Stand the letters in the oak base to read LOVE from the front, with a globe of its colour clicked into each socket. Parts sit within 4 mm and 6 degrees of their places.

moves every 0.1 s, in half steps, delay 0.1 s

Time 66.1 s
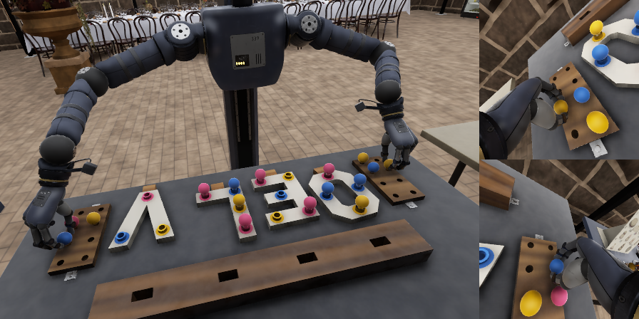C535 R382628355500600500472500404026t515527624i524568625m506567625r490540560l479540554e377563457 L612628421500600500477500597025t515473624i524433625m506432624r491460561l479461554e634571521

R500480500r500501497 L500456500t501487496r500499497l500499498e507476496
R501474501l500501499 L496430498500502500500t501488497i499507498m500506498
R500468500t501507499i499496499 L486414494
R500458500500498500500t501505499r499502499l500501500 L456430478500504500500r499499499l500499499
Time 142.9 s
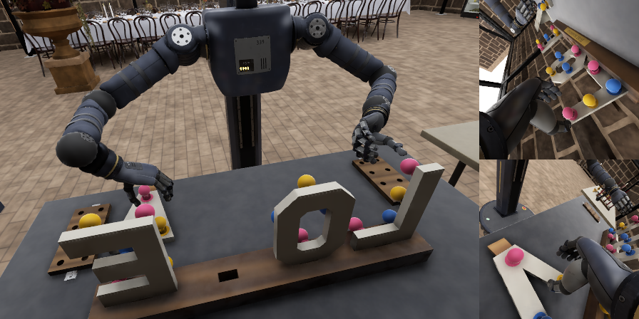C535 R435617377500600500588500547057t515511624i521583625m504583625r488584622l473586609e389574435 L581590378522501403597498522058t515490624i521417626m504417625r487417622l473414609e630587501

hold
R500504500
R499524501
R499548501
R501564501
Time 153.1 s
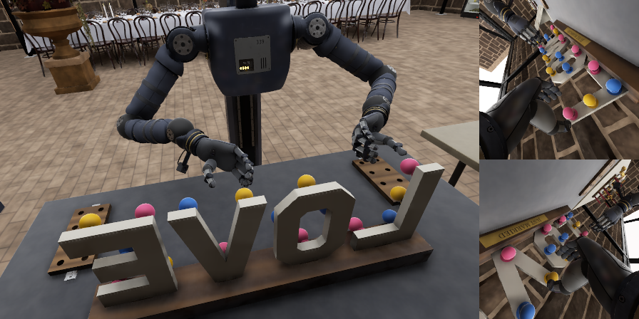C535 R489593363522500402592532520058t515510624i521583626m504583626r488584621l473585609e399602452 L581590378522501403597498522058t515490624i521417626m504417625r487417622l473414609e630587501

R491472541e486498523
R495480527e491498514
R496490517e494500508
R498494510e497500506
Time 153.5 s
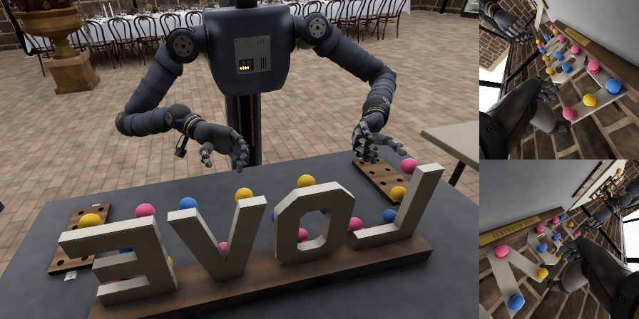C535 R488588371522500402592532520058t515510624i521583626m504583626r488584621l473585609e396601458 L581590378522501403597498522058t515490624i521417626m504417625r487417622l473414609e630587501

Re500500503
hold
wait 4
R501502499
hold
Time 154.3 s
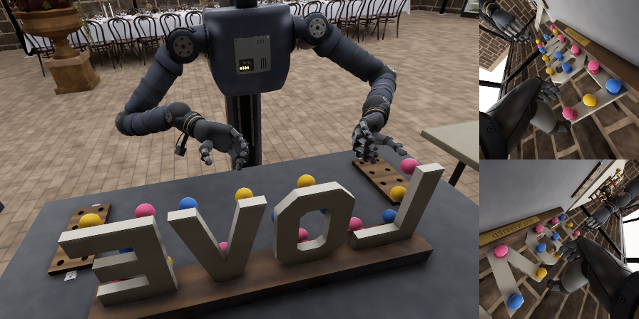C535 R487587372522500402592532520058t515510624i521583626m504583626r488584621l473585609e395601459 L581590378522501403597498522058t515490624i521417626m504417625r487417622l473414609e630587501

R500500500
hold
hold
hold
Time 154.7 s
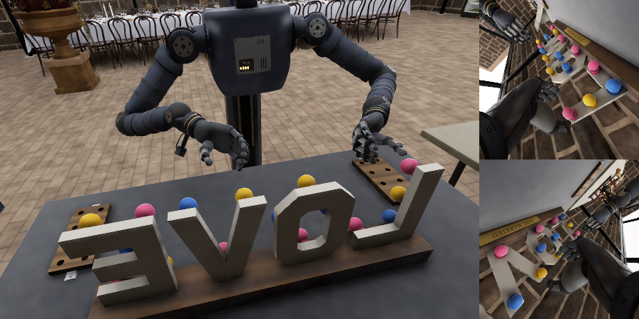C535 R488587372522500402592532520058t515510624i521583626m504583626r488584621l473585609e395601458 L581590378522501403597498522058t515490624i521417626m504417625r487417622l473414609e630587501

hold
hold
hold
hold
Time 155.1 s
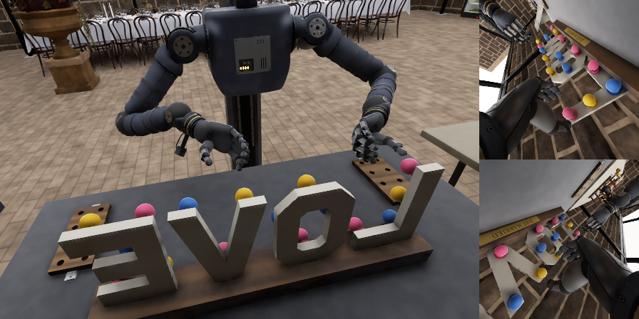C535 R488587372522500402592532520058t515510624i521583626m504583626r488584621l473585609e395601458 L581590378522501403597498522058t515490624i521417626m504417625r487417622l473414609e630587501

done
